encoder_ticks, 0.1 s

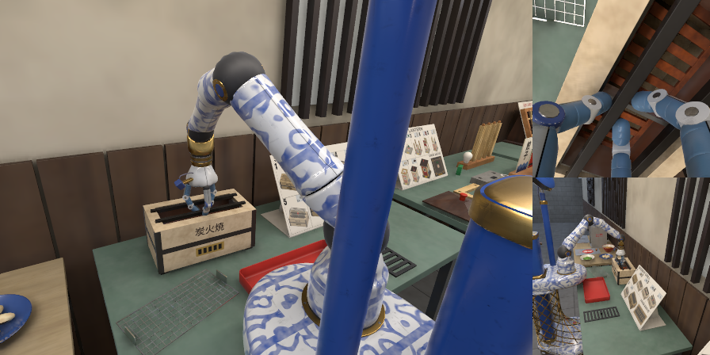R joints -33 42 -34 92 27 55 -7, 562 85 157, 1 0 -100, 100 -6 1, 23, tips 0 -19 147, 17 10 147, -17 10 147. Torso joints 576. Base. Camera -245 400 625, 77 -51 -38, -54 -84 5
1673,2523,1663,3090,2355,2670,1972,23,0,-19,147,17,10,147,-17,10,147,576,0,0,2048

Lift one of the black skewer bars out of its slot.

1673,2523,1663,3090,2355,2669,1972,15,0,-17,147,14,8,146,-12,7,147,576,0,0,2048
